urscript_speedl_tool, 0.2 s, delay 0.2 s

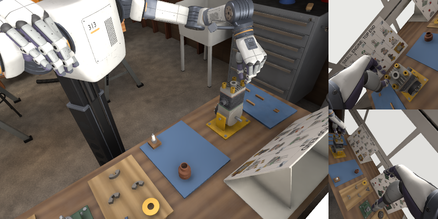R -240 173 363, 0 100 0, 91 0 -41, 96, tips 15 -12 123, 21 106 124, 4 106 125, -13 107 122, -28 104 102. L 234 442 623, 0 100 1, -30 -1 95, 8, tips 15 -31 124, 16 -63 126, 7 -44 66, -9 -40 60, -22 -41 54. Base. Camera 668, -7 67 74, 99 10 0

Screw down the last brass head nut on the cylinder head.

speedl(in_tool([0.000, 0.000, 0.000, 0.00, 0.00, 0.00]), a=5) # right
rq_move(0) # right
set_thumb([0.000, 0.000, 0.000]) # right
set_index([0.000, 0.000, 0.000]) # right
set_middle([0.000, 0.000, 0.000]) # right
set_ring([0.000, 0.000, 0.000]) # right
set_little([0.000, 0.000, 0.000]) # right
speedl(in_tool([0.002, 0.001, 0.007, 0.05, 0.02, -1.25]), a=5) # left
rq_move(231) # left
set_thumb([0.000, 0.000, 0.000]) # left
set_index([0.000, 0.000, 0.000]) # left
set_middle([0.000, 0.001, 0.005]) # left
set_ring([0.000, -0.006, 0.004]) # left
set_little([0.000, -0.001, 0.007]) # left
set_base([0.000, 0.000, 0.00])
